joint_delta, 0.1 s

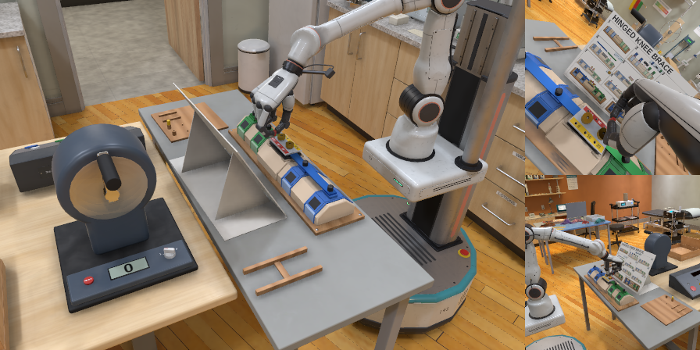R joints 15 -4 118 22 42 -64, 582 -49 118, 3 0 -100, 96 28 3, 0, tips 25 52 154, 26 80 157, 9 64 90, -15 60 80, -31 59 72. Torso joints 321. Base. Camera 1107 1013 825, -34 -73 -59, -91 41 2

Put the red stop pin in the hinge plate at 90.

R480488512495499514500t501506498i501494497m500500500r500500500l501500500 B500500500
